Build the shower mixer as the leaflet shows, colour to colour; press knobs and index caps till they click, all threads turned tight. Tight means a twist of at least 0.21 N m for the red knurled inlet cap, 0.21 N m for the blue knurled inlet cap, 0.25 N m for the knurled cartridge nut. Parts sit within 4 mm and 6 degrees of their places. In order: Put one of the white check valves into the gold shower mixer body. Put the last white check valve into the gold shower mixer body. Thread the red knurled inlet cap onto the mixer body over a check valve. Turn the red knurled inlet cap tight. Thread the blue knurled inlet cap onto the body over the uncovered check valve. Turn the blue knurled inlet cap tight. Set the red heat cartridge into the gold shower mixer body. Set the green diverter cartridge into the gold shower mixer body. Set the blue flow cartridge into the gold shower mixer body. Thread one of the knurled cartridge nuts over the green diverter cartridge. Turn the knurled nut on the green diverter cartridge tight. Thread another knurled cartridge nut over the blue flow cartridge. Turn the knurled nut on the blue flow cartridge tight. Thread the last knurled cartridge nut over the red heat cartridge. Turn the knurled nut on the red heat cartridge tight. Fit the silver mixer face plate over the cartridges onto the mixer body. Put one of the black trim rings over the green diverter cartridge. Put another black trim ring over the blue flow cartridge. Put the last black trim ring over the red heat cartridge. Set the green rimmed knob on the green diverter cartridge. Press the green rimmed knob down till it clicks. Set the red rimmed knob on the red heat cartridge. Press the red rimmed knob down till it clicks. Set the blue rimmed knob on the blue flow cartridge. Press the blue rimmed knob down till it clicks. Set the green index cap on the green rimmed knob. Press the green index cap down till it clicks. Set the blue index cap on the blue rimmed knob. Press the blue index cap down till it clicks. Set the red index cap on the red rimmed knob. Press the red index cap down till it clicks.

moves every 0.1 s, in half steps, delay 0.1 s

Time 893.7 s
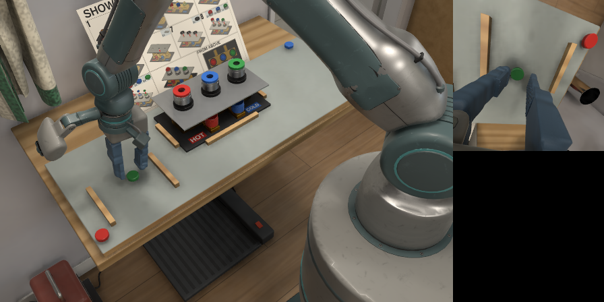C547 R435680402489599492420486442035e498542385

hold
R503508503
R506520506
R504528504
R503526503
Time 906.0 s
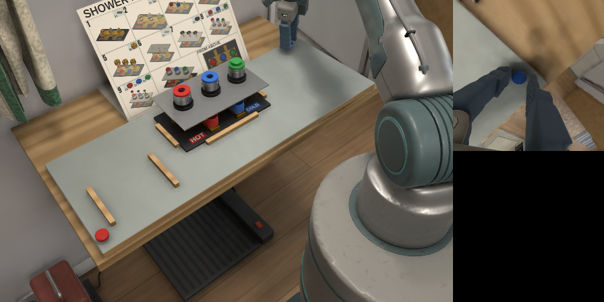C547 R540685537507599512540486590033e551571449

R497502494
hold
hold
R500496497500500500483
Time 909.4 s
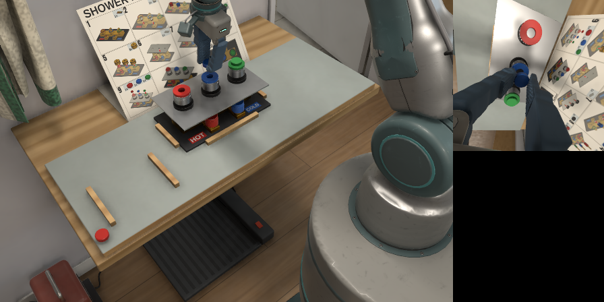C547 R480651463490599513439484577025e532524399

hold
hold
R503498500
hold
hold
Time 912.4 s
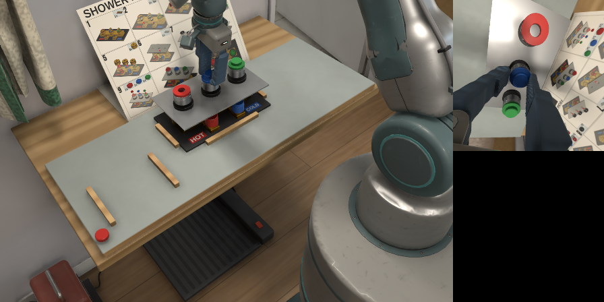C547 R480658464490599513439484577033e530527403

R500498500
hold
hold
R500498500
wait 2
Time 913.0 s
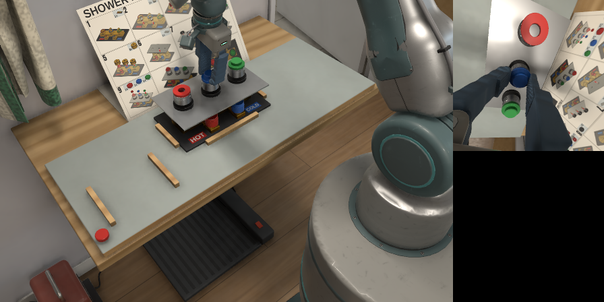C547 R480658464490599513439484577034e530527403

R500480500
R500466500
R503464497
R507480490
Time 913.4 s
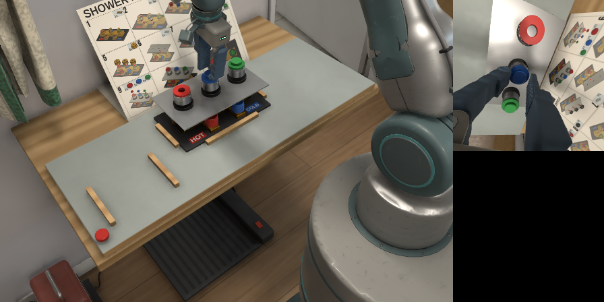C547 R480653464490599513439484577033e531525401

R514494483
R517502478
R514510483
R506518492
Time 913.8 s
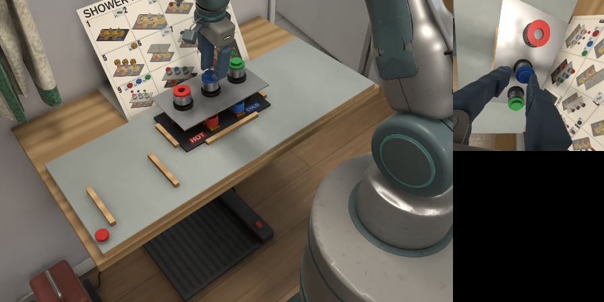C547 R483653461490599513439484577033e533524399

R503522497
R501522499
R501524499
R501530499
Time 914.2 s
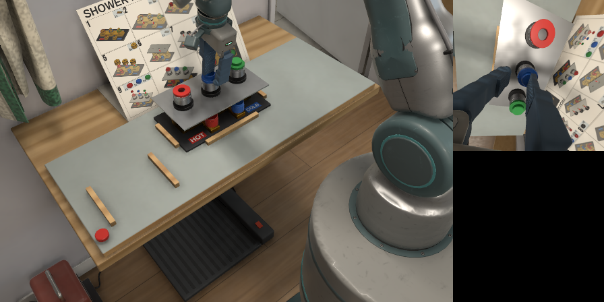C547 R483656460490598514439483577033e532525400

R501532499
hold
hold
R503516497
R503500497
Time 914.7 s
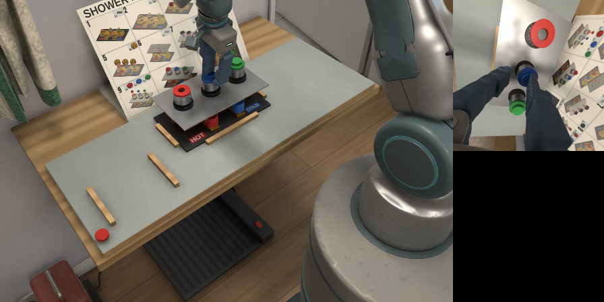C547 R483656460490598514439483577033e532525400

R500480494499498499500
R495462486500496500500
R478468457500488500500
R462492431500478500500
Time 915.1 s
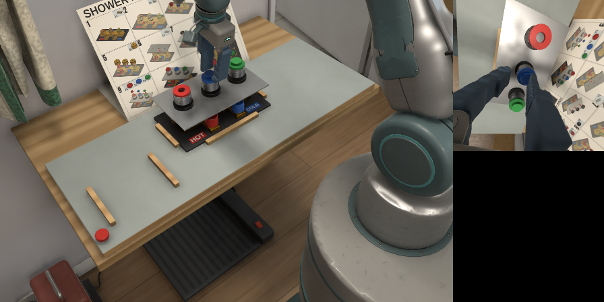C547 R481651457490599513436484575033e533523396

R445514414499472499500
R441520407499470499500
R440522403500468500500
R440524403500468500500
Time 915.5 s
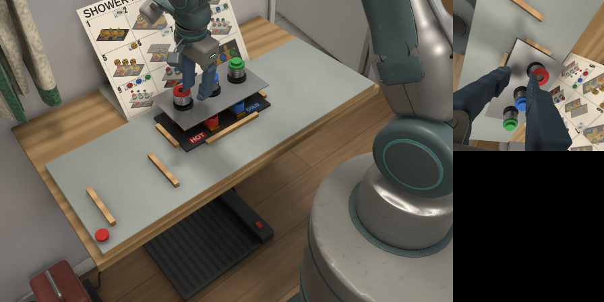C547 R471655442489599511423484562033e529522392

R440524400499468501500
R438524401497468500500
R441522401497468500500
R440522403499468501500
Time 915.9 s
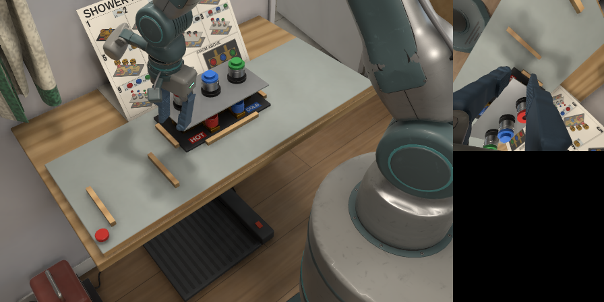C547 R457660419487599508410485541033e519524384

R441522401499468501500
R442522400497468500500
R442522400497468500500
R442524403499468501500
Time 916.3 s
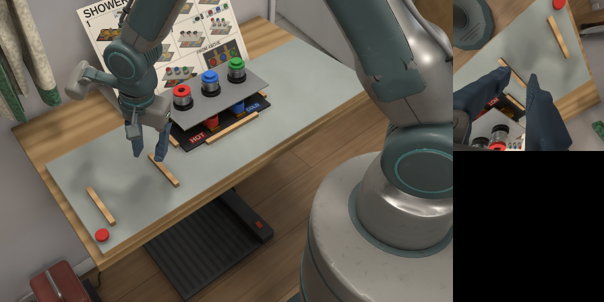C547 R447665402487599505404486522033e513527378

R442522403499466501500
R442522403499468501500
R444522401497468500500
R445524403499468499500
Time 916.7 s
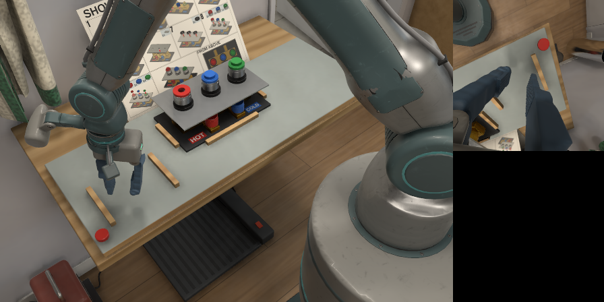C547 R435670382486599501401486500033e504532370

R452530416500472500500
R460536433499478501500
R478532463
R492522486499496501500
